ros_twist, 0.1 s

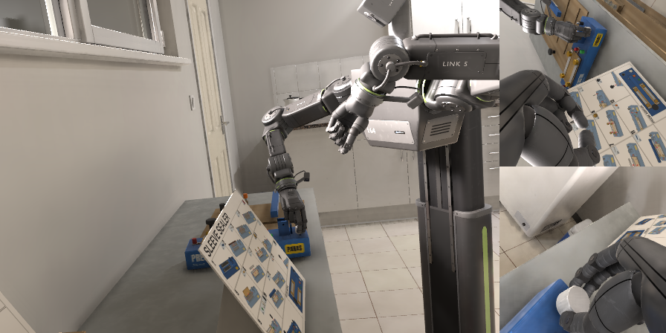R 357 -138 87, 1 2 -100, 26 97 2, 20, tips 13 21 104, 20 54 106, 5 54 105, -8 35 47, -18 35 43. L 471 269 368, 57 -2 -82, 34 92 21, 0, tips 15 -31 91, 16 -48 92, 6 -37 62, -8 -34 56, -18 -33 50. Base. Camera 1009 1031 535, -40 -90 -18, -90 42 -13

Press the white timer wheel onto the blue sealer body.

right_twist: {linear: {x: -0.003, y: -0.001, z: -0.010}, angular: {x: 0.00, y: 0.00, z: 0.00}}
right_gripper: {position: 0.006}
right_thumb: {thumb_x: 0.000, thumb_y: 0.000, thumb_z: 0.000}
right_index: {index_x: 0.000, index_y: 0.000, index_z: 0.000}
right_middle: {middle_x: 0.000, middle_y: 0.000, middle_z: 0.000}
right_ring: {ring_x: 0.000, ring_y: 0.000, ring_z: 0.000}
right_little: {little_x: 0.000, little_y: 0.000, little_z: 0.000}
left_twist: {linear: {x: 0.000, y: 0.000, z: 0.000}, angular: {x: 0.00, y: 0.00, z: 0.00}}
left_gripper: {position: 0.000}
left_thumb: {thumb_x: 0.000, thumb_y: 0.000, thumb_z: 0.000}
left_index: {index_x: 0.000, index_y: 0.000, index_z: 0.000}
left_middle: {middle_x: 0.000, middle_y: 0.000, middle_z: 0.000}
left_ring: {ring_x: 0.000, ring_y: 0.000, ring_z: 0.000}
left_little: {little_x: 0.000, little_y: 0.000, little_z: 0.000}
cmd_vel: {linear: {x: 0.000, y: 0.000}, angular: {z: 0.00}}
